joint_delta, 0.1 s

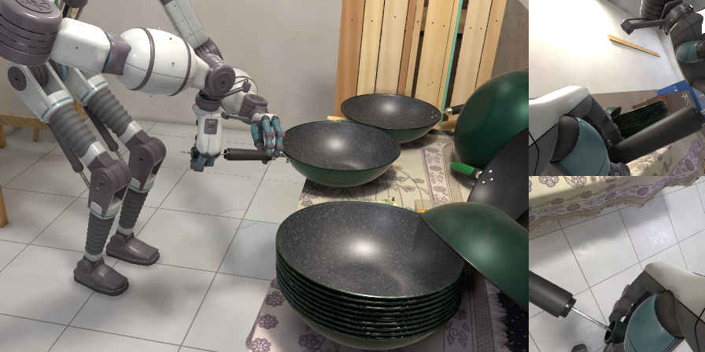R joints 106 56 -103 114 -99 80 -73, 519 -205 688, -58 40 -71, 40 -62 -67, 28, tips 21 31 153, 30 79 155, 6 80 154. L joints 40 29 -42 100 -46 5 88, 656 -55 652, 42 -67 -61, -58 32 -75, 23, tips 22 -37 153, 29 -80 154, 6 -81 154. Torso joints 374. Base. Camera 1251 -1411 1347, -36 81 -46, 91 42 2

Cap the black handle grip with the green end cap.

R499496501496500500500485t501518496i500488497m500494498 L500500500500500500500485t503480494i500515495m501505498 B500500500
